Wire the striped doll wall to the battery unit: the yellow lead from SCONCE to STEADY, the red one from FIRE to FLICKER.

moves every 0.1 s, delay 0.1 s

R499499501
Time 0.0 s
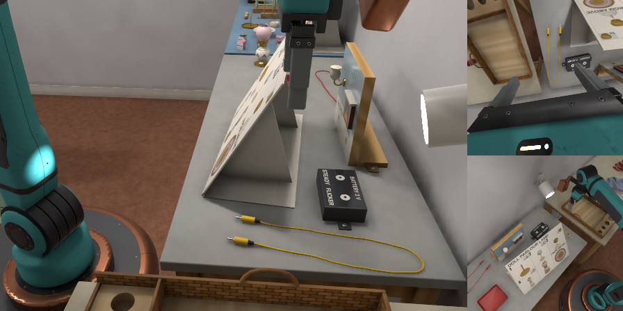C534 R519556367500600500507500600110

R500500506501498500500
R501501514502494501477
R504503529505488502500
R507505547509480503462
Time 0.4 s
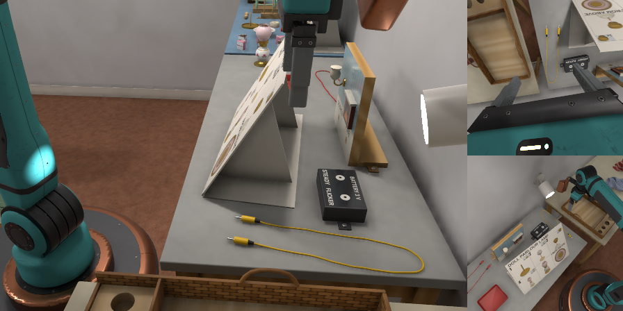C534 R519557370499600502501498600087

R509507563512473504500
R511508576514467505479
R512509582516464505500
R512510585516463505500
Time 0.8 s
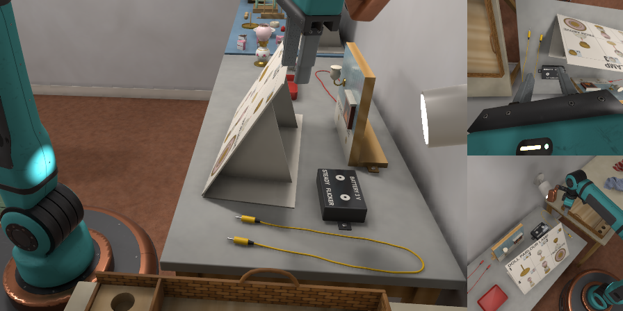C534 R523560393491599514468483593046

R512509586517462505500
R512509586517462505500
R512509585518462506500
R511509584518462506500
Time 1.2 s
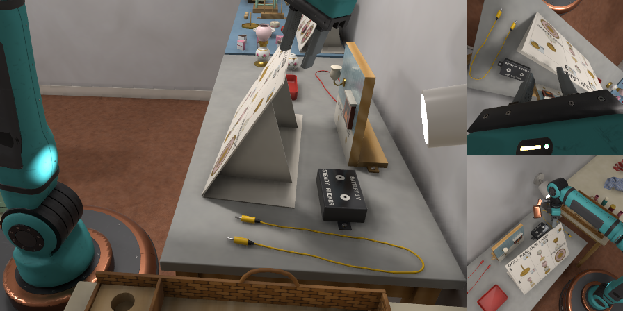C534 R527563421476594524434466567046

R511508581518463505500
R510508576517465504500
R508506563514471504500
R506504546511479503500
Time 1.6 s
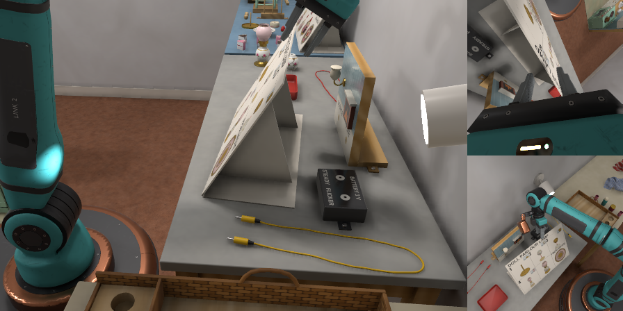C534 R531566446460587528417453529046

R503502529507487502500
hold
hold
hold
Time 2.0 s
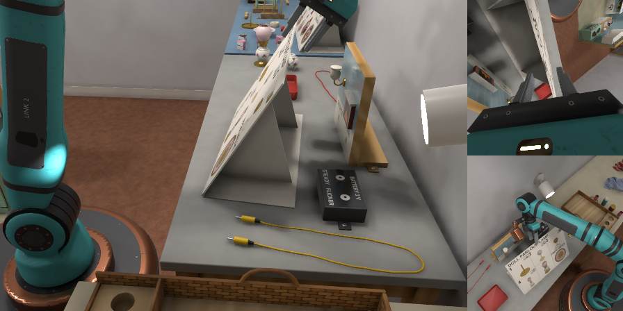C534 R532567453456585528415450517046

R499499500501500500500
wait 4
R499498499
R498497499
hold
hold
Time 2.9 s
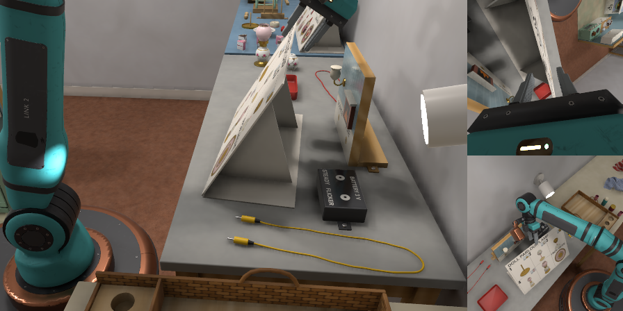C534 R532567453456585529415450516046

hold
hold
R498501500
R496505500
R492511500
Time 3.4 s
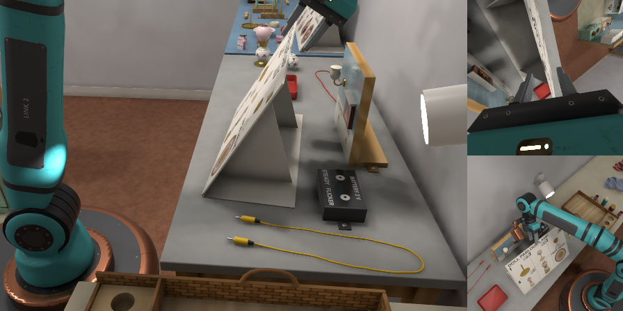C534 R531568453456585529415450516046

R489516500
R487519500
R486519501
R488516501
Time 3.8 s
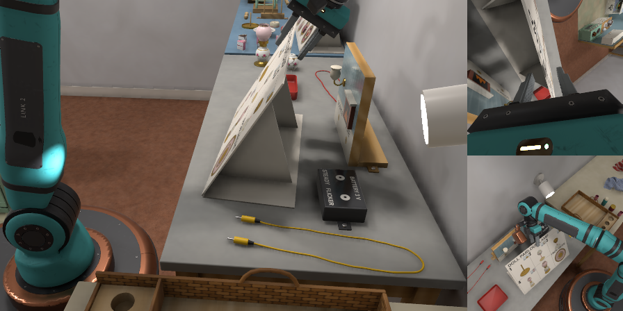C534 R528574453455585529415450516046

R491511500
R495506500
hold
hold
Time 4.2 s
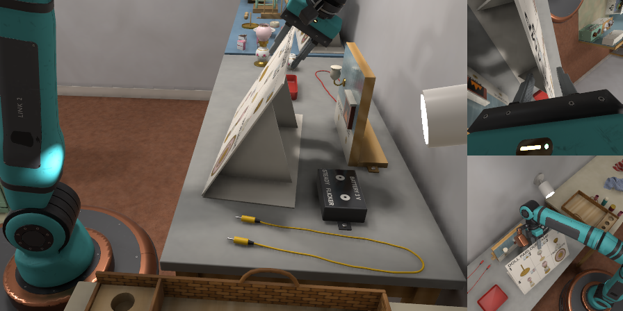C534 R526577454455585529415450516046

hold
R499499499500500500460
R499499499500500500460
R499499499500500500463
hold
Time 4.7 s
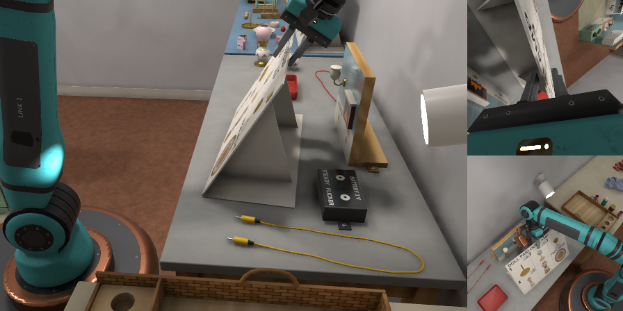C534 R526577453455585529415450516006

hold
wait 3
R499495500
R499491499
R496485496500501500500
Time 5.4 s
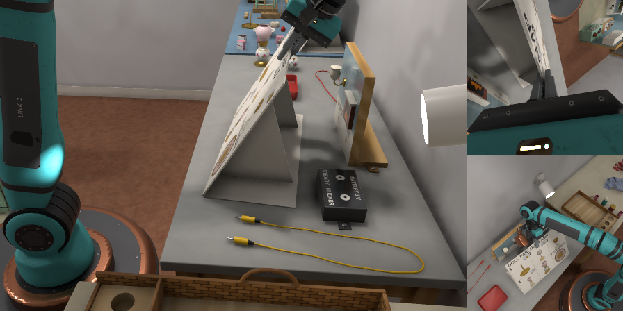C534 R526576453456585528415450516003

R492481491500503500500
R484480481500506500500
R476482470500510501500
R468487459501514501500
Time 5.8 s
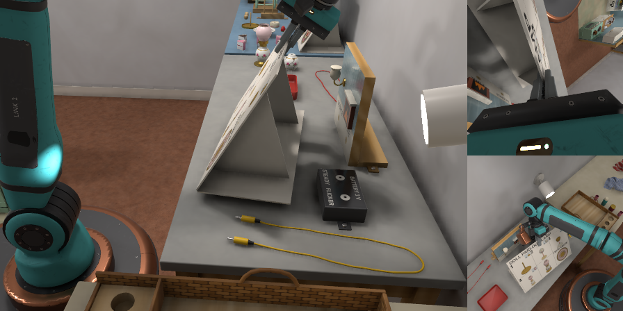C534 R522571448458585531416450521003

R462492451500517501500
R459496447500519500500
R457498446499520500500
R456498445500522500500
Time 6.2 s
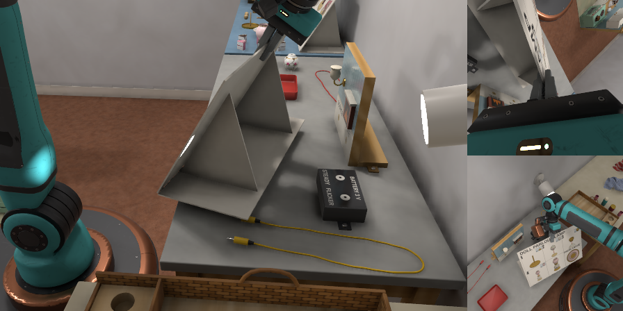C534 R509569432465585540422450538003

R456499445499524501500
R457499447500527501500
R459500450499528501500
R464504458499526500500
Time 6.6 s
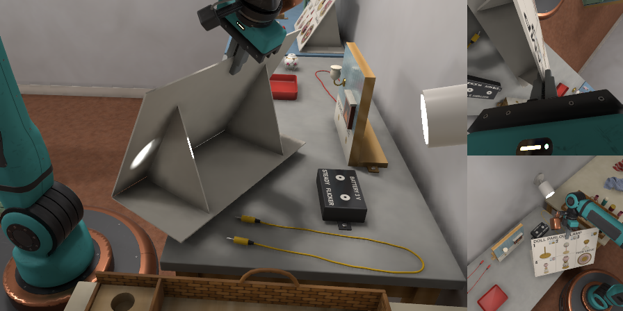C534 R495569414478584549437450560003

R471508466499523500500
R480512478500516501500
R489514487500510501500
R494513494
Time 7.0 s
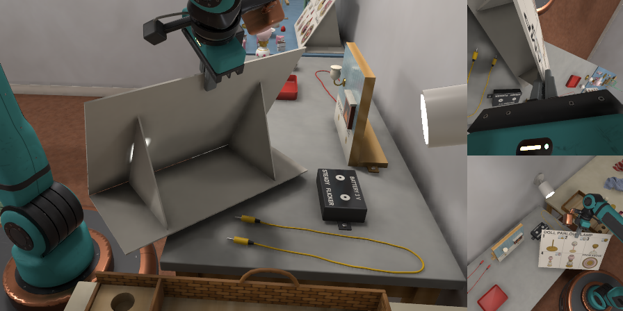C534 R488573405489585552452450572003

R497511498
R498507500
hold
hold
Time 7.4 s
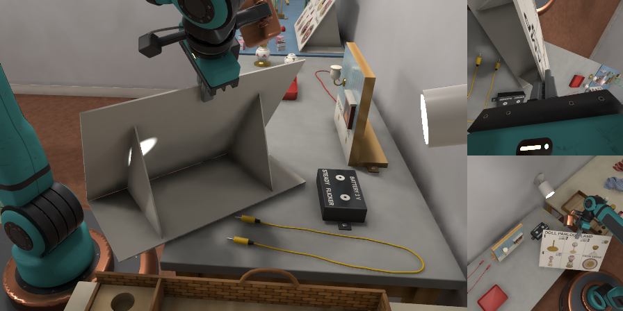C534 R487577404490585552453450573003

hold
R499499500
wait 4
R499498501
hold
hold
R499499501
hold
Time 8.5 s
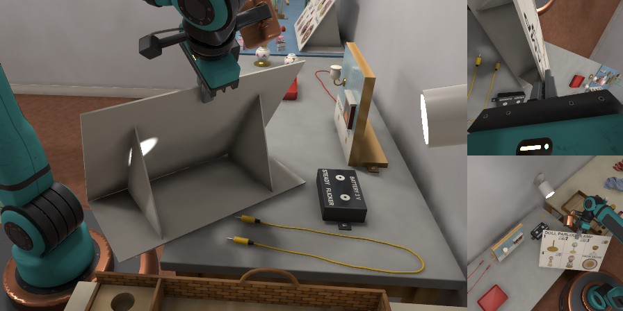C534 R487577404490585552453450573003

hold
R499499500500500500540
R499499500500500500540
R499499500500500500540
R499499501500500500521
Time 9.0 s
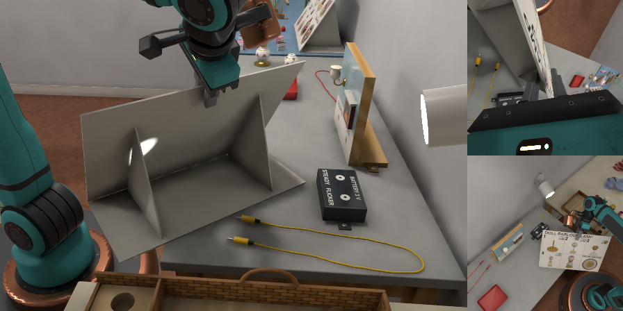C534 R487577404490585552453450573043

hold
hold
R500497499
R501494497
R504487493
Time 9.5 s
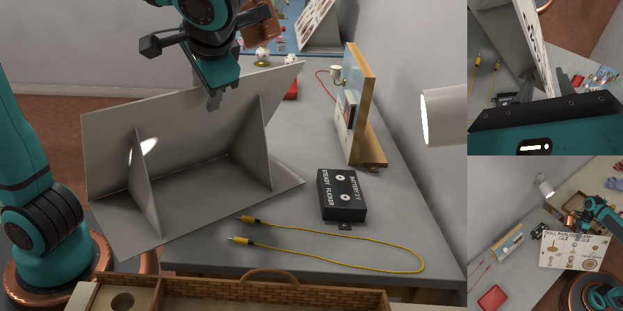C534 R488576404490585552453450573045

R507479488499501501500
R513478480497504503500
R520485472494509507500
R526503468489515512492
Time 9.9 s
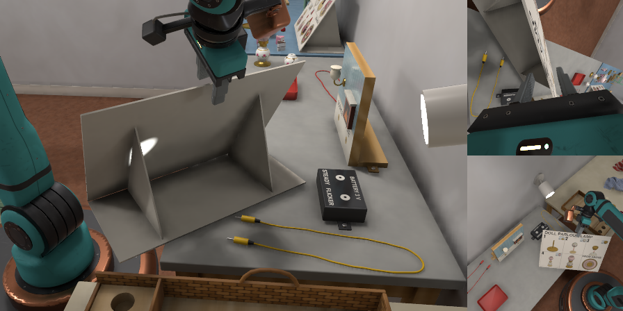C534 R492570399489586550458451576045

R528525467484521517500
R525546472481524520500
R519563479479526521497
R514573487478526522500
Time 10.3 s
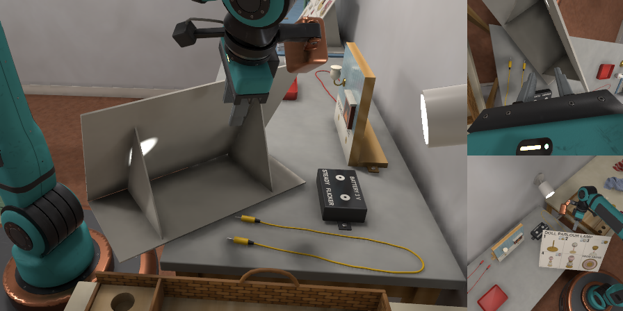C534 R500582389481591537489461591034

R511578493477525522500
R510577499478524522500
R510571504480523521500
R508558507484520518500
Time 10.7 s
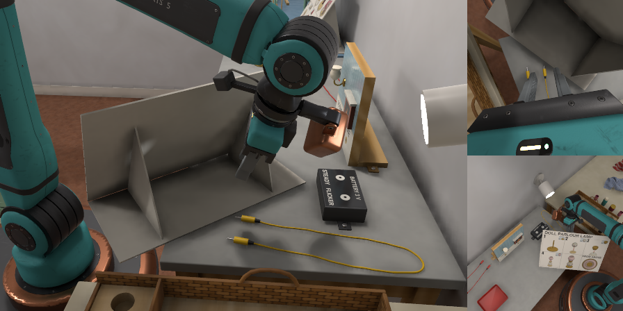C534 R504608387465591522523486596034

R506542508489516513500
R503525507493510508500
R501512505
hold
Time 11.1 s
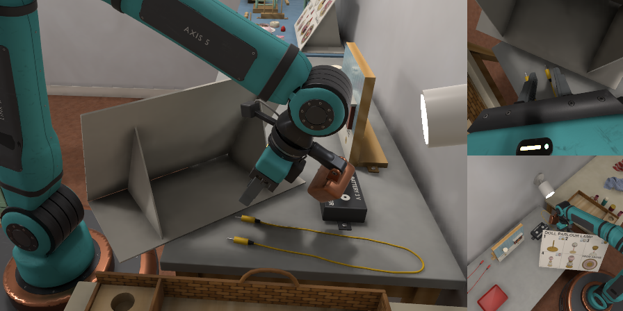C534 R506619389457588518538500593034

hold
hold
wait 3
R500504500500503499500
R500509500499506498500
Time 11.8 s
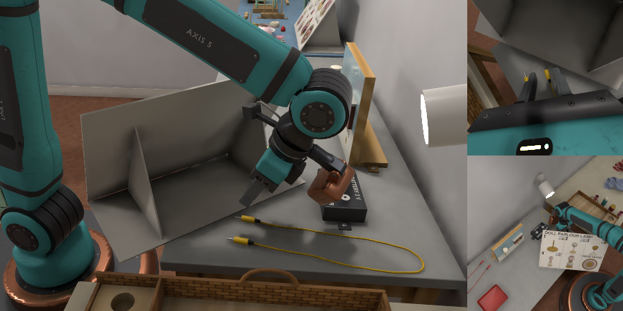C534 R506620390457588518539500592034

R500518501498509497500
R500525501498511496500
R500528501498511496500
R500527500498509496500
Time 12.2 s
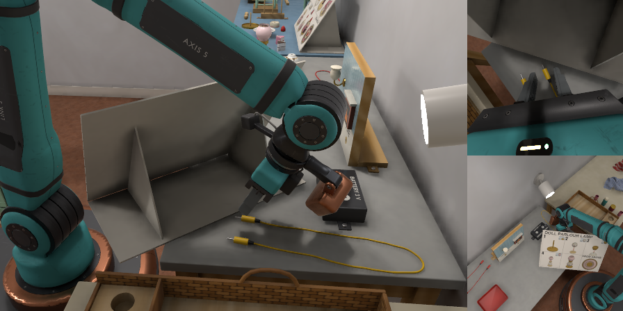C534 R506627390462590521549500587034

R500521500
R499515501
R499509501
R499505501
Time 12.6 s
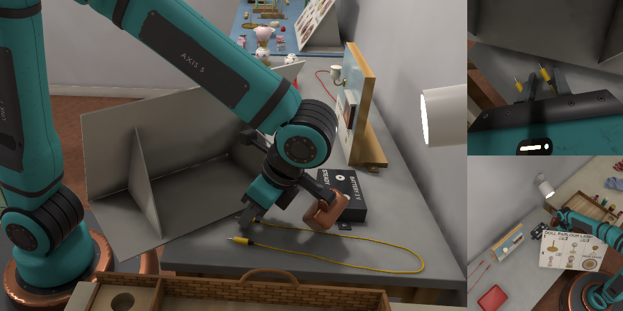C534 R507634390465591522553500585034

hold
hold
R499500500500500500466
hold
hold
